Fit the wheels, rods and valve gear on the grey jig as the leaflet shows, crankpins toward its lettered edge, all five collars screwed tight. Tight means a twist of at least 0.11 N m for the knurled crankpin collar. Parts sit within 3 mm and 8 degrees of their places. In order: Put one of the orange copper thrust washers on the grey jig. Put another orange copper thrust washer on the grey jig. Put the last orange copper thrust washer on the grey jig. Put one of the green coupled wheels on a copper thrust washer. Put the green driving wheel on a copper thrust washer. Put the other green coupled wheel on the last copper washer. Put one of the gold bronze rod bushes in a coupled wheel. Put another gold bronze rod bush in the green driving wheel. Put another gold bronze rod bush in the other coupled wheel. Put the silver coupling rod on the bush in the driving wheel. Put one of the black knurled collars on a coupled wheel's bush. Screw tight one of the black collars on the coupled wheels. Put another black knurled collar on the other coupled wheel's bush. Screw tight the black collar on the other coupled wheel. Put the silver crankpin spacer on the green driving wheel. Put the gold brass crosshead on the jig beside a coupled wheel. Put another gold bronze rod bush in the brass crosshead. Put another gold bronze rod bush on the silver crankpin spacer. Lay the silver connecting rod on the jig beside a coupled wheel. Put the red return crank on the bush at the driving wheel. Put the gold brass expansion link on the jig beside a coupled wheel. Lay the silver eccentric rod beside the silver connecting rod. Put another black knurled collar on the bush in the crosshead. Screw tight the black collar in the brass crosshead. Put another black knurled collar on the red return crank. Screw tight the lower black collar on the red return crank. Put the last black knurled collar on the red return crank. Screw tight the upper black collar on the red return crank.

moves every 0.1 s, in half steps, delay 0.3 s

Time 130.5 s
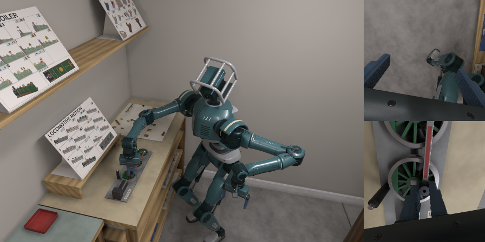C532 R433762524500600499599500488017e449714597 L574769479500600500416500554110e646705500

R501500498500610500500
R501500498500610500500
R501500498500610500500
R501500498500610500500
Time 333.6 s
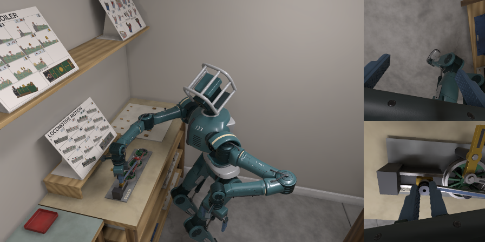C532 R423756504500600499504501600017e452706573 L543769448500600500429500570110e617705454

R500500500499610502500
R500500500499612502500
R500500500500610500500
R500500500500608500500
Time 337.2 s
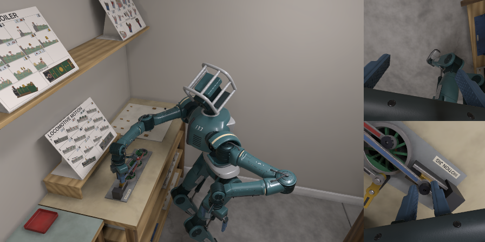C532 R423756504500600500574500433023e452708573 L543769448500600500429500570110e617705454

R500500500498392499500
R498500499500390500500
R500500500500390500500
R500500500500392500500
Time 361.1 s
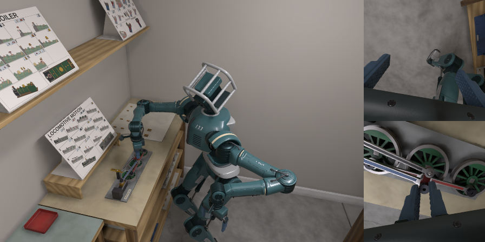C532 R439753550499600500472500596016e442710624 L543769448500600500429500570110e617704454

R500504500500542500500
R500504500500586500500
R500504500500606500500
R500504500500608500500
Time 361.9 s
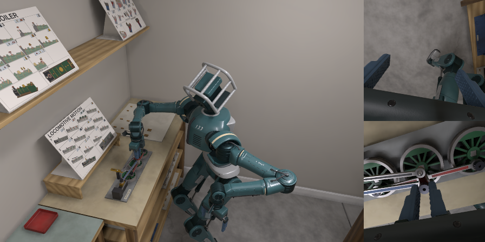C532 R439753550499600500546501589016e442711624 L543769448500600500429500570110e617704454

R500504500500608500500
R500504500500610500500
R500504500500608500500
R500502500500608500500
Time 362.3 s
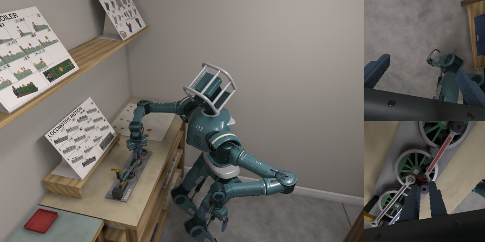C532 R439753550499600499595501531016e442711624 L543769448500600500429500570110e617705454

R500502500500606500500
R500502500500608500500
R500502500500608500500
R500502500500608500500
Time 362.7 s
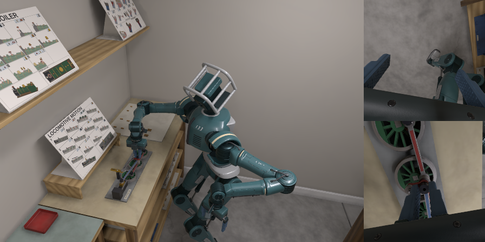C532 R439753550499600499590500456016e442712624 L543769448500600500429500570110e617705454

R500502500500606500500
R500502500500606500500
R500502500500606500500e499496502
R500502500500608500500
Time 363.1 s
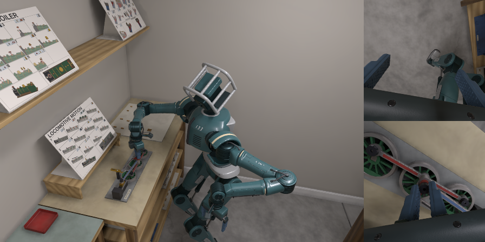C532 R439753550499600499543500410016e442713623 L543769448500600500429500570110e617705454

R500502500500606500500
R500500500500608500500
R500500500500608500500
R500500500500600500515
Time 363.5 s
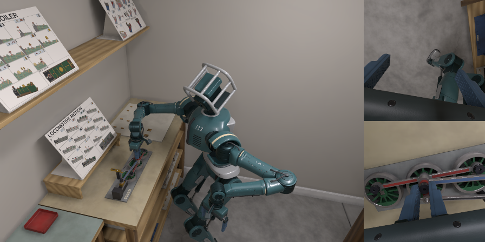C532 R439753550499600499468499405016e442713624 L543769448500600500429500570110e617705454

R500500500500562500506
R500500500500512500500
R500500500500452500500
R500500500500410500500
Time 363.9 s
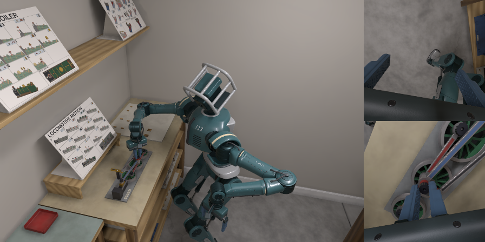C532 R439753550499600499409499458022e443714623 L543769448500600500429500570110e617705454

R500500500500390500500
R500500500500386500500
R500500500500384500500
R500500500500384500500
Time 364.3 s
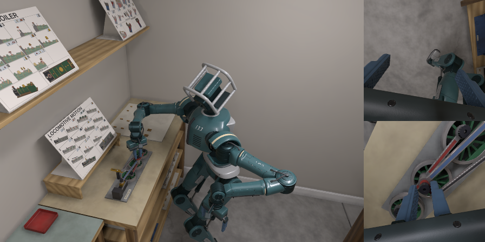C532 R439753550499600499432499426022e443713623 L543769448500600500429500570110e617705454

R500500500502386501500
R500500500502384501500
R500500500500384500500
R500500500500384500500
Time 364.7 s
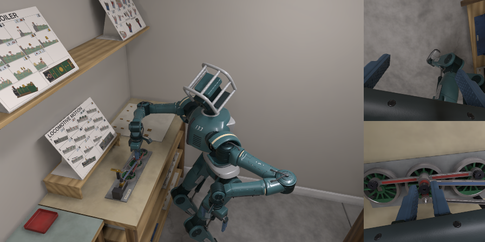C532 R439753550499600499508499400022e442713623 L543769448500600500429500570110e617705454

R500500500500384500500
R500500500500386500500
R500500500501384498500
R500500500501386498500
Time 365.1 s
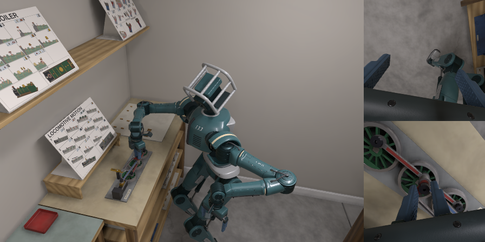C532 R439753550499600500579501439022e442712624 L543769448500600500429500570110e617705454

R500500500500386500500
R500500500500386500500
R500500500500384500500
R500500500500384500500
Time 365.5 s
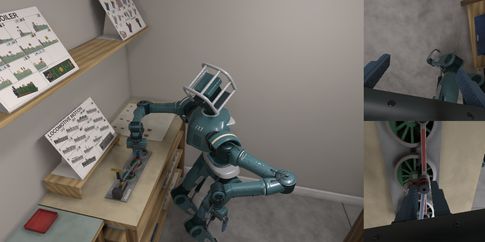C532 R439753550499600500600501507022e442711624 L543769448500600500429500570110e617705454

R500500500500386500500
R500500500500384500500
R500500500502384501500
R500500500502386501500
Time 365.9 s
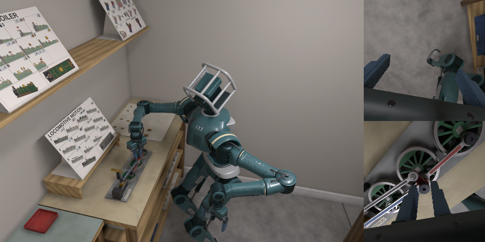C532 R439753550499600499563501578022e442711624 L543769448500600500429500570110e617705454

R500500500501386498500
R500500500501386498500
R500500500500386500500
R500500500500392500489
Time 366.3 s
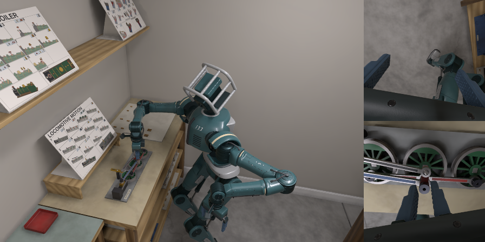C532 R439753550499600499475500597022e442710624 L543769448500600500429500570110e617705454

R500500500500426500500
R500500500500466500500
R500500500
hold
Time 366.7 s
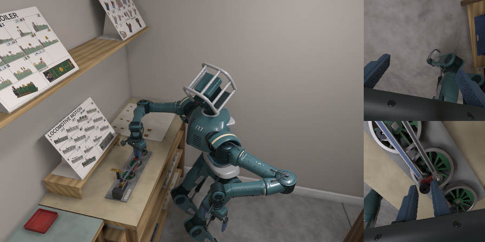C532 R439753550499600499418500557022e442710624 L543769448500600500429500570110e617705454

hold
hold
hold
R500500500500544500500
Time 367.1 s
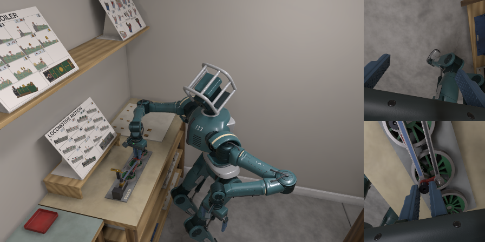C532 R439753550499600499410500544017e442710624 L543769448500600500429500570110e617705454

R500500500500586500500
R500500500500606500500e500498500
R500500500500608500500
R500500500500608500500
R500500500500608500500
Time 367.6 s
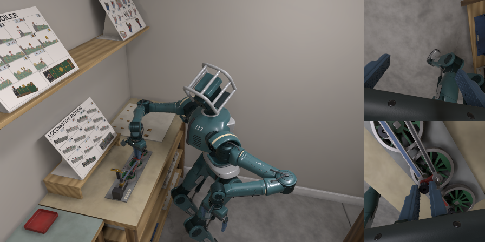C532 R439753550499600499427500569017e442710624 L543769448500600500429500570110e617705454

R500500500502608501500
R500500500502608501500
R500500500500608500500
R500500500500608500500
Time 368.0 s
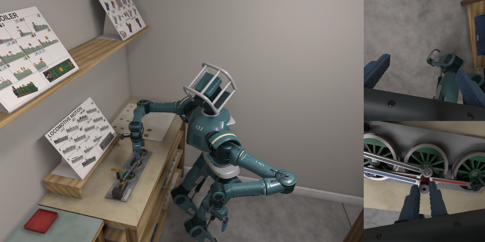C532 R439753550499600499506501600017e442710624 L543769448500600500429500570110e617705454

R500500500500608500500
R500500500499608502500
R500500500499608502500e499494502
R500500500500608500500
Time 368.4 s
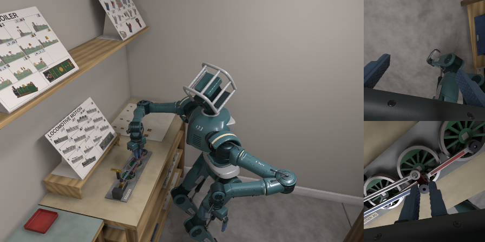C532 R439753550499600499567501574017e442711624 L543769448500600500429500570110e617705454

R500500500500608500500
R500500500500608500500
R500500500500608500500
R500500500500606500500
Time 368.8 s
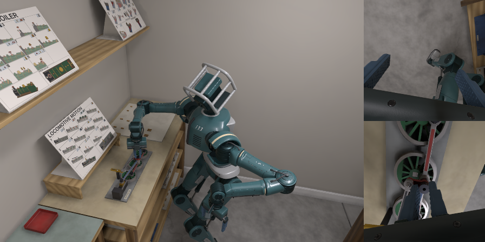C532 R439753550499600500600501496017e442711624 L543769448500600500429500570110e617705454

R500500500499606502500
R502500501499608502500
R500500500500610500500
R500500500500608500500
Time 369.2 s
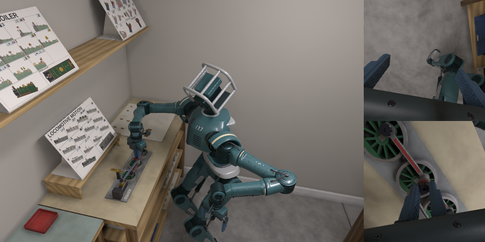C532 R439753550499600499575500434017e442712624 L543769448500600500429500570110e617705454

R500500500500608500500
R500500500500606500500
R500500500500608500500
R502500501500608500500
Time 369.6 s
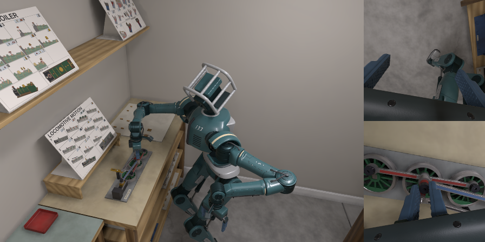C532 R439753550499600500498500400017e442713623 L543769448500600500429500570110e617705454

R500500500500610500500
R500500500500600500515
R500500500500562500506
R500500500500512500500
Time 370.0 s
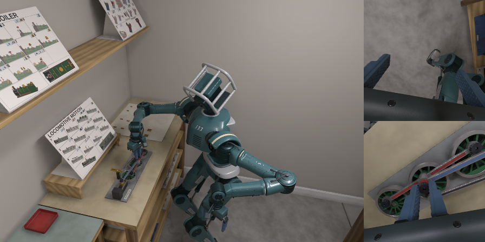C532 R439753550499600500435499424017e443714623 L543769448500600500429500570110e617705454

R500500500500454500500
R500500500500410500500
R500500500500388500500
R500500500500384500500
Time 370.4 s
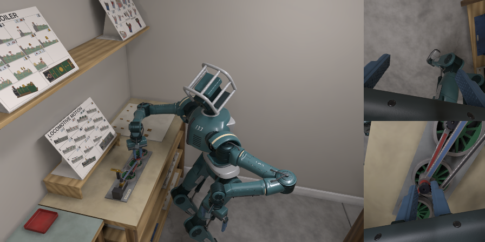C532 R439753550499600500410499456023e443715623 L543769448500600500429500570110e617705454

R500498500500386500500
R500498500500384500500
R500500500500384500500
R500502500500386500500
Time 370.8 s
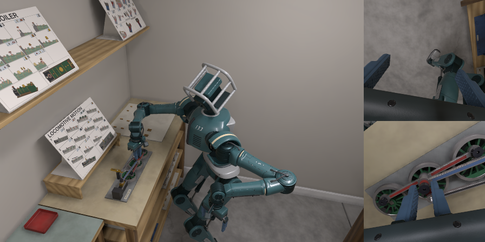C532 R439753550499600499458499409023e443714623 L543769448500600500429500570110e617705454

R500500500500386500500
R500500500502386501500
R500500500502384501500
R500500500500384500500
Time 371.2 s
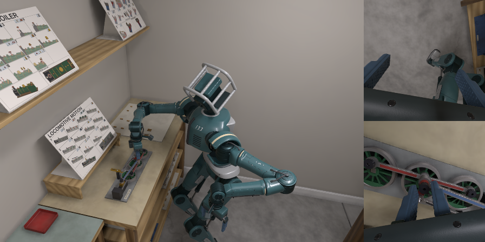C532 R439753550499600499539500408023e442713624 L543769448500600500429500570110e617705454

R500500500501386498500
R500500500500386500500
R500500500500386500500
R500500500500386500500
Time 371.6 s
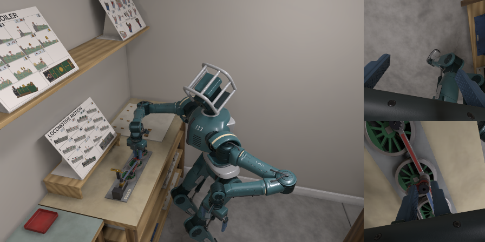C532 R439753550499600499597501476023e442712624 L543769448500600500429500570110e617705454

R500500500500386500500
R500500500500384500500
R500500500502384501500
R500500500502384499500
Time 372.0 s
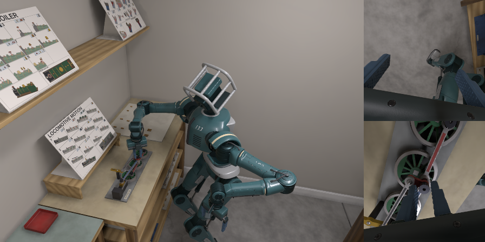C532 R439753550499600499589501546023e442711624 L543769448500600500429500570110e617705454

R500500500501384498500
R500500500500386500500
R500500500500384500500
R500498500500384500500
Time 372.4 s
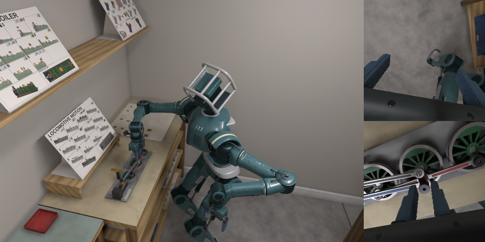C532 R439753550499600500526501597023e442711624 L543769448500600500429500570110e617705454

R500500500500384500500
R500500500502392501488
R500500500502428501500
R500500500500468500500
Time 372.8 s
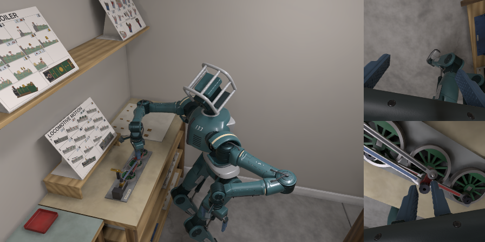C532 R439753550499600499438500578023e442710624 L543769448500600500429500570110e617705454

hold
R500500500500498500500
hold
hold
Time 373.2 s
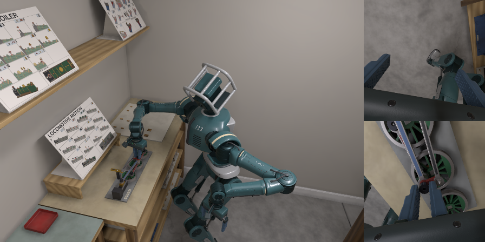C532 R439753550499600500411499545017e442710624 L543769448500600500429500570110e617705454

hold
R500500500500544500500e500496500
R500500500500586500500
R500500500500606500500
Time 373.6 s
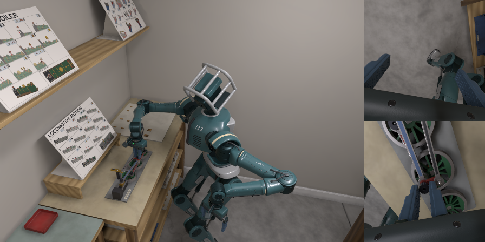C532 R439753550499600499410499544017e442710624 L543769448500600500429500570110e617705454

R500500500500608500500
R500500500500608500500
R500500500500608500500
R500500500499606502500
